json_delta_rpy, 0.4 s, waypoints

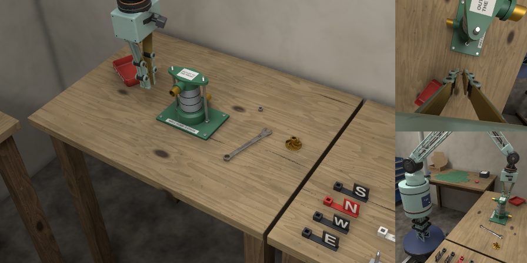R 860 165 85, -1 -1 -100, -100 -9 1, 12. Camera -50 -753 997, 58 48 -66, 58 -81 -8

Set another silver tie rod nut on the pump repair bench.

{"arm": {"position": {"x": 0.2, "y": 4.5, "z": -53.3}, "rotation": {"roll": 0.4, "pitch": -0.4, "yaw": -16.0}, "grip": 0.00}}
